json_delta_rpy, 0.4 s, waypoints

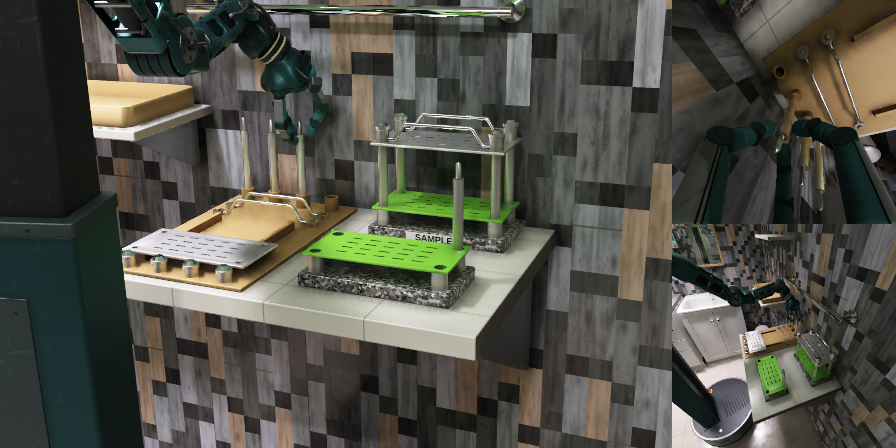R 656 -152 152, 25 -7 -97, -24 96 -13, 25, tips 0 -21 152, 17 10 151, -18 11 151. Base. Camera -945 -521 525, 93 18 -32, 18 -98 -3

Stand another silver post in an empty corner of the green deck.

{"arm": {"position": {"x": 3.1, "y": -1.2, "z": -21.4}, "rotation": {"roll": -0.1, "pitch": -0.2, "yaw": 0.0}, "grip": 0.00, "thumb": {"thumb_x": 0.0, "thumb_y": 18.6, "thumb_z": -8.6}, "index": {"index_x": -22.0, "index_y": -13.0, "index_z": -11.8}, "middle": {"middle_x": 21.6, "middle_y": -13.2, "middle_z": -12.4}}}
